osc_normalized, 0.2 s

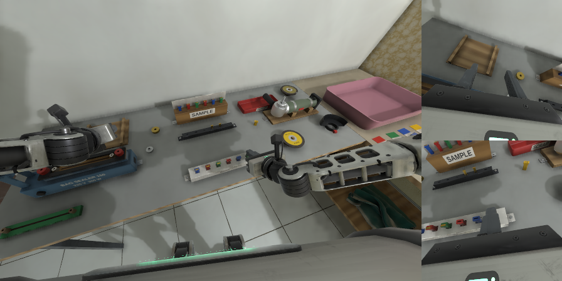R 389 -186 66, 78 16 -60, 21 -98 0, 0. L 473 329 155, 77 27 -57, 33 -94 0, 60. Base. Head -6 52. Camera 114 -7 517, 61 -6 -79, -10 -99 0

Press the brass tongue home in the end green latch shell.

[0.001, -0.001, -0.025, 0.000, 0.000, 0.000, 0.99, 0.000, 0.000, 0.000, 0.000, 0.000, 0.000, -0.10, 0.000, 0.000, 0.000, 0.000, 0.000]
